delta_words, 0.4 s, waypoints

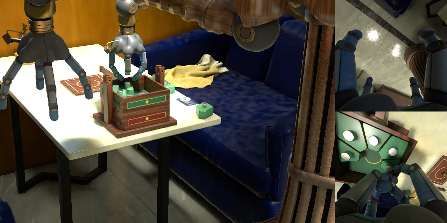R -143 730 2055, -1 100 9, -11 -9 99, 0, tips 0 13 158, 22 0 179, 0 -25 113, -27 0 179. L -302 538 1336, 0 100 0, -35 0 94, 195, tips 0 110 179, 110 0 179, 0 -110 179, -110 0 179. Base. Camera 895, 1 39 92, 100 -2 0

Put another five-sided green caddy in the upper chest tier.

R right 26 up 28 away 94 tipnear 5 ccw 18 tipright 2 open 1t500500502i500500500m500499500r499500500 L right 1 away 1 tipaway 0 B500500500
